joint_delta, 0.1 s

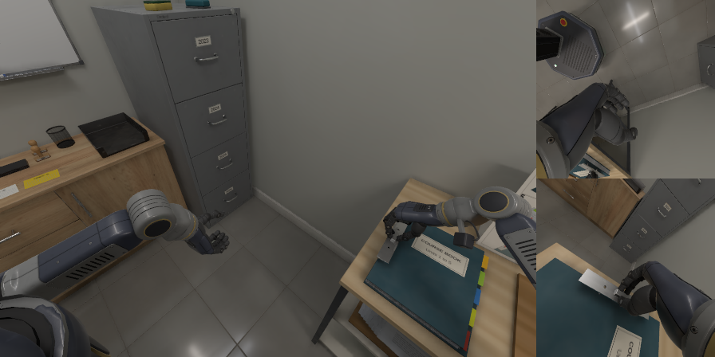R joints 61 64 -73 78 90 -74 -50, 530 -277 64, 1 3 -100, 53 85 3, 7, tips 15 37 124, 23 58 125, 7 59 125, -10 43 56, -22 42 51. L joints 77 66 -91 124 61 -75 -154, 446 217 102, 83 -34 -43, 43 -9 90, 47, tips 15 -16 124, 21 -78 125, 4 -78 125, -13 -78 122, -28 -80 109. Torso joints 526. Base. Camera 116 16 595, 73 14 -66, 19 -98 0

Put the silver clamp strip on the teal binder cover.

R514493501501504493487493t502519493i498490496m499491495r500500500l500500500 L500500500500500500500499t500500500i500500500m500500500r500500500l500500500 B500500500
